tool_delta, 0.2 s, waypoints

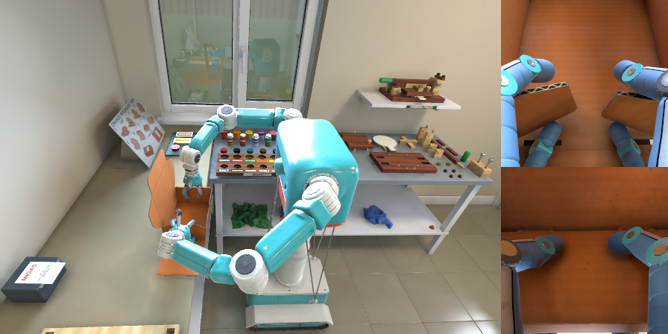R -225 842 945, 0 100 0, -71 0 70, 29, tips 0 -31 123, 33 0 123, 0 12 123, -12 0 123. L -227 841 729, 0 58 82, 69 -59 42, 63, tips 0 38 123, 38 0 123, 0 -38 123, -39 0 124. Base. Camera 877, 3 58 81, 100 -5 0

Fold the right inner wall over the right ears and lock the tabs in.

R501501501501501500471t500525490i464500485m500467475r532500476 L491492509500500499531t500500500i499500500m500468498r481500501 B500500500
